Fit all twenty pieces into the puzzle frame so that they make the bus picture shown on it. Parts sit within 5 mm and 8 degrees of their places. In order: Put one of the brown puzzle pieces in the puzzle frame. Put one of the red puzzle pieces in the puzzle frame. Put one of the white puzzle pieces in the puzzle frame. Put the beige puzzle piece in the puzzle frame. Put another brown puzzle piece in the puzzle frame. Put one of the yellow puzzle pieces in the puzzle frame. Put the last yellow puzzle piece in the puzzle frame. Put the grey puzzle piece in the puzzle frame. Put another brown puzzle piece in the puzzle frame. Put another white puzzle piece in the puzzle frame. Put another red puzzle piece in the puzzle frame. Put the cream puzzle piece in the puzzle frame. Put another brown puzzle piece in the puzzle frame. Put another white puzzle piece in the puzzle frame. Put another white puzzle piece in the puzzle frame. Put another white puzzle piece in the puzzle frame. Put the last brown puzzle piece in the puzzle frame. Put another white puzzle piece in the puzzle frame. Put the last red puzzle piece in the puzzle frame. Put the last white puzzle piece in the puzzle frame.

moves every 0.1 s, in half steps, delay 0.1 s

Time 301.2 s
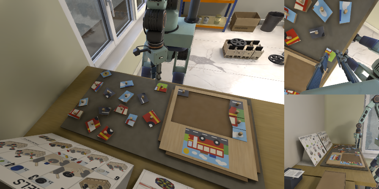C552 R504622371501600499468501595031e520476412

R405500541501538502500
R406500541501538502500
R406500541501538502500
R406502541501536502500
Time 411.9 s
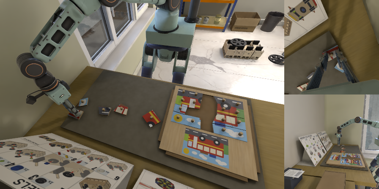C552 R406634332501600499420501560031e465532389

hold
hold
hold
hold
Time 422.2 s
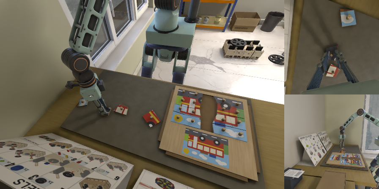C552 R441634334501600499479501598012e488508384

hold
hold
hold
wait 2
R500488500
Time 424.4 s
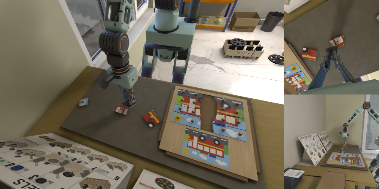C552 R479622336500600499411501545010e504490394

R563500503502462499500
R563498503500462500500
R564500505499462498500
R564500505499462498500
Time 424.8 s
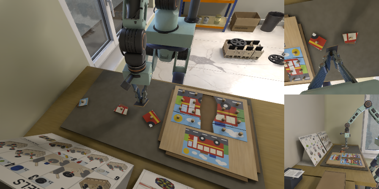C552 R493622337500600499401500517010e508487395

R563500503500462500500
R563500503500462500500
R563500503500462500500
R562498504500462500500
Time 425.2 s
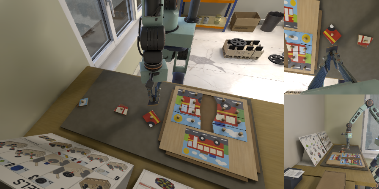C552 R509622338500600499401500483010e512486396

R564498505500462500500
R564500505500462500500
R563500503500462500500
R563500503500462500500e510500497
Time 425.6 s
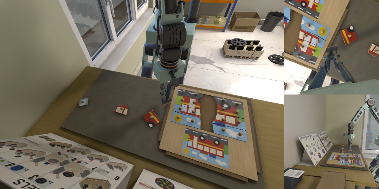C552 R523622339500600499411500455010e516485396

R563500503499464498500
R564500505499462498500
R564500505500462500500
R563500503500462500500
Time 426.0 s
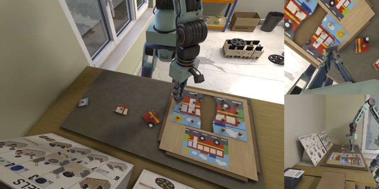C552 R535622339501600499425500434010e519485394

R563500503500462500500
R563500503500462500500
R564500505500462500500
R564500505500462500500
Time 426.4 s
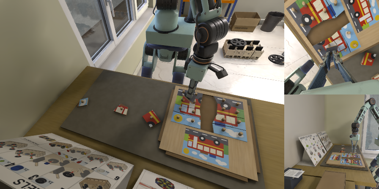C552 R551622340500600499450499413010e524486392

R564500505499462498500
R561504502499462498500
R556508502500462500500
R548516503500462500500
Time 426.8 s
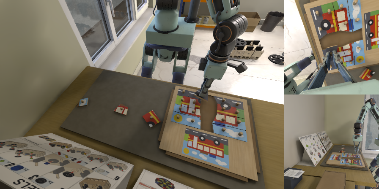C552 R563622341501600499474499403010e528489389

R539520503500464500500
R527522500499472498500
R518522500499482498500
R507520501500490500500
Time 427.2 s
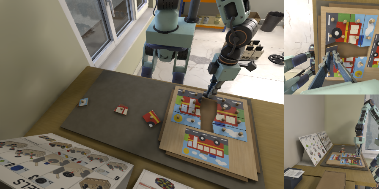C552 R571627341501600499498499400010e530493384

R502514499
hold
hold
hold
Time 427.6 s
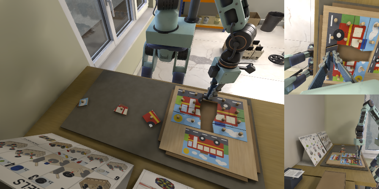C552 R572629341501600499501499400010e530494383

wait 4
R501502502
R499506503
R499508503
R501510502
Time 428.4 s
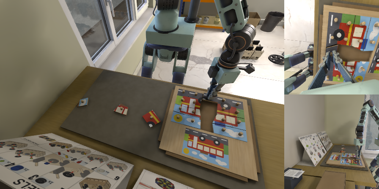C552 R571630341501600499501499400010e531494383

R501510502
R501510502
R501508502
R501504502
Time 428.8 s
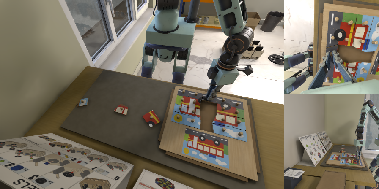C552 R572633342501600499501499400010e531495382

R499500503500500500520
R499500503
hold
hold
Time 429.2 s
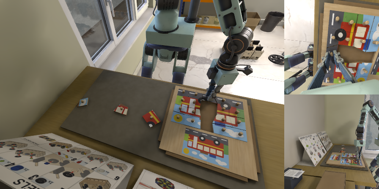C552 R572633342501600499501499400031e531495382

hold
hold
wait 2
R500490500
R498478501
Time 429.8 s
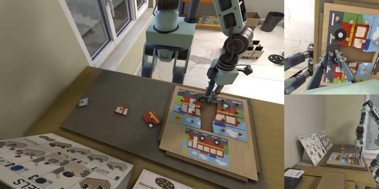C552 R572632342501600499501499400031e531495382

R489468501
R479466501
R462470500
R447476501
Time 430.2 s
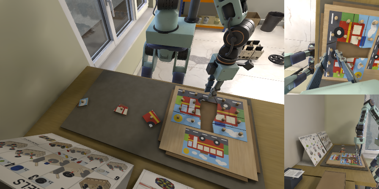C552 R567625342501600499501499400031e527490387

R428482502
R412488502
R404496504
R400500504
